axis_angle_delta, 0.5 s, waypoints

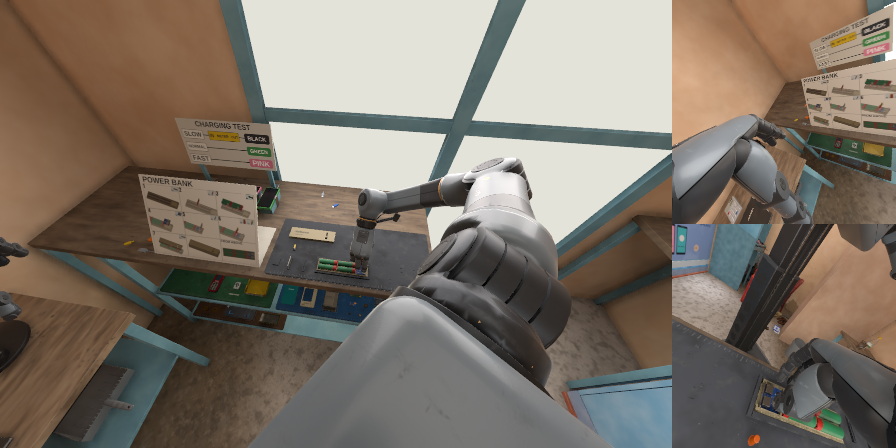R 331 -405 906, -5 4 -100, -44 90 6, 11, tips 15 33 124, 25 68 126, 6 52 122, -14 43 56. L 538 175 1288, 0 0 -100, -100 0 0, 96, tips 17 13 122, 29 -106 123, 6 -107 125, -18 -107 121. Base. Head -44 49. Camera 106 -55 1580, 47 -46 -75, -70 -72 0

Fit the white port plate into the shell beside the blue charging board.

right position: 7.7 6.5 3.0; rotation: -0.07 0.01 -1.00 30.6; gripper: 2.3; thumb: 0.1 -0.6 0.0; index: 0.0 0.0 0.0; middle: 0.0 1.5 0.2; ring: 0.0 -0.2 1.0
left position: 0.0 0.0 0.1; rotation: 0.46 -0.88 -0.14 0.1
base: 0.0 0.0 0.0
